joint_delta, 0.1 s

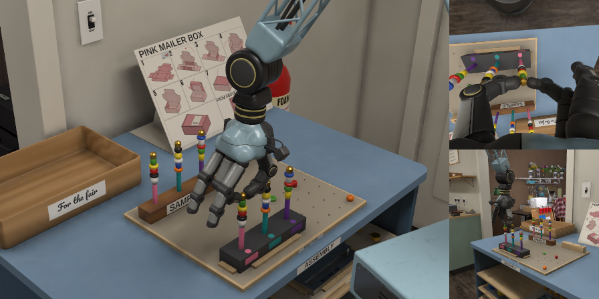R joints -6 27 18 125 -7 29 -73, 537 218 169, -2 8 -100, -20 98 9, 10, tips 0 -19 158, 30 99 174, 0 14 160, -30 100 174. Torso joints 617. Camera -453 796 919, 77 -42 -49, -47 -88 1

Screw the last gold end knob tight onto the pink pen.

R428485422513550471713490t500504498i500497501m500492496r500496502
